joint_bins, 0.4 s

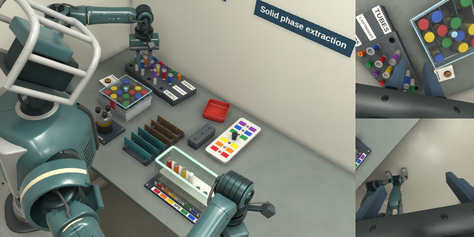R joints 104 77 -84 110 -80 107 -145, 381 -380 277, 0 0 -100, 0 -100 0, 110. L joints 105 77 -109 85 -86 86 -94, 436 510 160, 0 -1 -100, -98 18 0, 30. Torso joints 443. Base. Camera 59 -855 1188, 27 68 -68, 95 -32 6

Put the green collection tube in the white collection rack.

128 128 128 128 128 128 128 255 115 118 134 54 135 127 39 69 128 128 128 128
